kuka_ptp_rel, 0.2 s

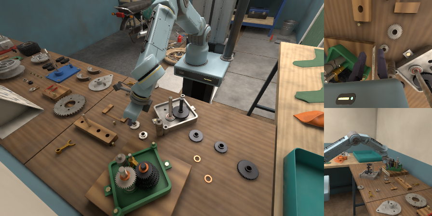R joints 5 51 19 68 -58 65 -95, 744 -6 113, 24 -28 -93, -95 -27 -17, 28. Torso joints 523. Base. Camera 1006 273 538, -60 -35 -72, -48 88 -3

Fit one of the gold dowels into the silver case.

PTP_REL {A1 1.64, A2 6.80, A3 0.76, A4 -11.55, A5 3.00, A6 2.80, A7 -2.76}
